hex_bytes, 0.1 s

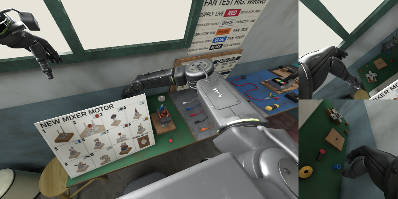R -142 521 464, 3 97 23, -100 1 9, 27, tips 12 20 104, 20 59 105, 6 59 105, -8 34 55, -18 33 50. L -305 172 291, 0 100 0, 31 0 -95, 81, tips 13 10 103, 18 -89 104, 3 -90 105, -11 -90 102, -24 -88 86. Base. Camera 1390, 0 75 66, 100 0 0

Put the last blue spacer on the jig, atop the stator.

800800800800800800AC48008008008008008008008008008008008008008008008058027FE800800800000800800800800800800800800800800800800800800800800800800
